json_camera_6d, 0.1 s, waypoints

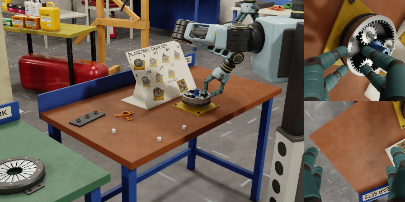R 495 -376 1945, -1 93 37, -96 9 -25, 112, tips 19 -66 131, 19 66 131, -19 66 131, -19 -66 131. L 286 -47 1846, -47 76 44, -84 -54 4, 21, tips 19 19 131, 19 -18 131, -19 -18 131, -19 19 132. Base. Camera 723, 1 -93 -37
{"right": {"position": [0.495, -0.376, 1.945], "rotation": [0.268, 0.355, -0.896, -0.963, 0.090, -0.253], "gripper": 0.112, "thumb": [0.019, -0.066, 0.131], "index": [0.019, 0.066, 0.131], "middle": [-0.019, 0.066, 0.131], "ring": [-0.019, -0.066, 0.131]}, "left": {"position": [0.286, -0.047, 1.846], "rotation": [-0.270, 0.352, -0.896, -0.840, -0.542, 0.040], "gripper": 0.021, "thumb": [0.019, 0.019, 0.131], "index": [0.019, -0.018, 0.131], "middle": [-0.019, -0.018, 0.131], "ring": [-0.019, 0.019, 0.132]}, "base": [0.000, 0.000, 0.000]}

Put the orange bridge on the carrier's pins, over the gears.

{"right": {"position": [0.494, -0.376, 1.946], "rotation": [0.268, 0.356, -0.895, -0.963, 0.089, -0.253], "gripper": 0.112, "thumb": [0.019, -0.066, 0.131], "index": [0.019, 0.066, 0.131], "middle": [-0.019, 0.066, 0.131], "ring": [-0.019, -0.066, 0.131]}, "left": {"position": [0.286, -0.065, 1.839], "rotation": [-0.273, 0.356, -0.894, -0.836, -0.547, 0.037], "gripper": 0.049, "thumb": [0.019, 0.037, 0.131], "index": [0.019, -0.036, 0.131], "middle": [-0.019, -0.036, 0.131], "ring": [-0.019, 0.037, 0.131]}, "base": [0.000, 0.000, 0.000]}
